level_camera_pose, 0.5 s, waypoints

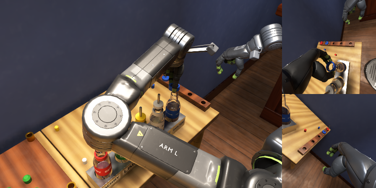R 353 642 803, 0 100 0, -80 0 60, 45, tips 15 17 124, 23 76 125, 6 77 126, -10 40 66, -21 39 59. L 114 571 647, -2 98 -20, -5 -20 -98, 30, tips 15 -23 124, 24 -69 125, 6 -68 125, -10 -43 56, -22 -42 51. Base. Camera 775, 0 69 73, 100 0 0
R588660451500600500420500560045t500500500i500500500m500500500r500500500l500500500 L529643412498598480495480402030t500500500i500500500m500500500r500500500l500500500 B500500500

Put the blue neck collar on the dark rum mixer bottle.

R589663452500600500420500560045l500500499 L530645412499598480494480402015t501485496i499508499m500507498
